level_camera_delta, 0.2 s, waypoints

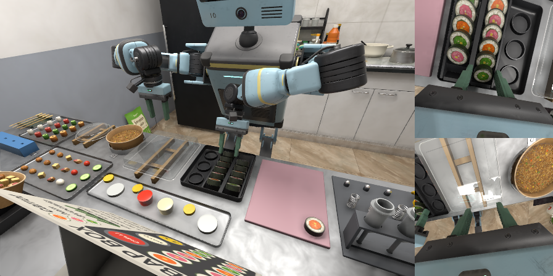R -198 320 670, 0 100 -1, -92 0 40, 56. L 58 434 577, -16 91 -39, -92 0 39, 48. Base. Camera 1273, -3 54 84, 100 5 0

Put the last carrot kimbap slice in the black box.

R500500500500499500500 L500489500500500500500 B500500500
